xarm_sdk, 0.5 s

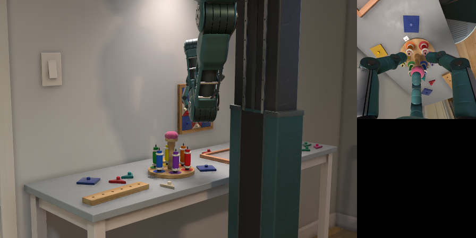R -112 -371 250, 0 0 -100, 76 65 0, 40, tips 0 -29 152, 24 14 152, -24 14 152. Base. Camera 916 1154 481, -52 -84 -15, -85 52 1
arm.set_servo_cartesian([-112.1, -371.1, 249.5, -179.9, 0.1, 130.4])
arm.set_gripper_position(229)
arm.move_thumb(0.0, -28.5, 151.9)
arm.move_index(24.2, 14.0, 152.4)
arm.move_middle(-24.4, 14.1, 152.4)
base.move(0.0, 0.0, 0.0)

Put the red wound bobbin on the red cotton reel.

finish()
